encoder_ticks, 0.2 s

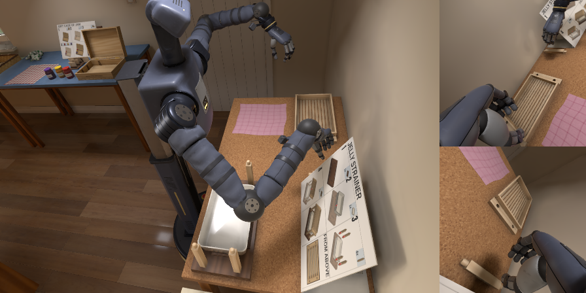R joints 44 35 -48 105 56 -68 -37, 551 -99 128, 36 -13 -93, 18 98 -6, 30, tips 15 25 125, 21 69 125, 4 69 126, -12 70 121, -27 72 109. L joints 119 90 -105 119 100 -65 -5, 440 350 310, 0 0 -100, -82 57 0, 34, tips 15 -22 124, 21 -71 125, 4 -71 125, -13 -72 122, -28 -74 109. Torso joints 732. Base. Camera 327 -847 917, -16 71 -68, 98 6 -16
2546,2442,1497,3237,2688,1272,1628,30,15,25,125,21,69,125,4,69,126,-12,70,121,-27,72,109,3404,3070,852,3403,3184,1305,1993,34,15,-22,124,21,-71,125,4,-71,125,-13,-72,122,-28,-74,109,732,0,0,2048

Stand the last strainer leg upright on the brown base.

2547,2417,1461,3172,2642,1324,1546,30,15,24,124,21,70,125,3,69,125,-12,70,121,-27,72,109,3404,3071,852,3405,3184,1304,1994,34,15,-22,124,21,-71,125,4,-71,125,-13,-72,122,-27,-74,109,732,0,0,2048
